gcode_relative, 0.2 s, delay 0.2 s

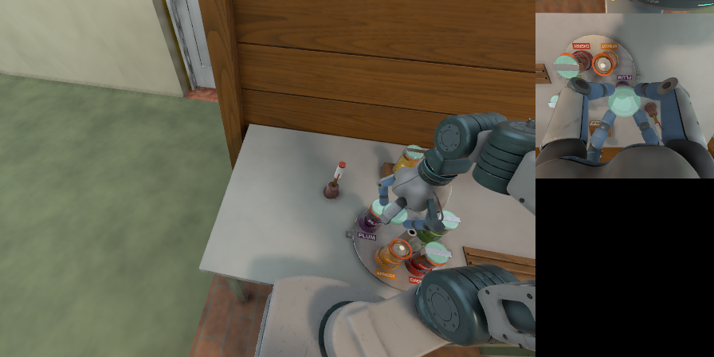R 348 -67 223, 1 0 -100, 68 73 1, 51, tips 0 -35 157, 34 0 157, 0 35 157, -36 0 157. Base. Camera 10 179 757, 56 13 -82, 23 -97 0

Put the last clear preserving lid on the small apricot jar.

G91 G1 X-11.2 Y-15.0 Z-33.5 A0.0 B0.0 C0.0 S36.0
